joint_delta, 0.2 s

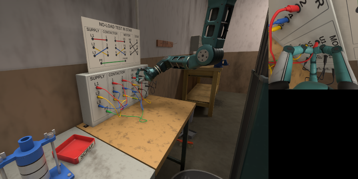R joints 27 -1 90 54 -72 2, 543 -72 212, 94 -2 -34, 16 -87 47, 1, tips 0 -9 138, 7 4 138, -8 5 138. Torso joints 831. Base. Camera 47 667 381, 56 -79 -27, -82 -57 -4

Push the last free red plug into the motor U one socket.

R491518479499509504499t500500498i495497499m501499499
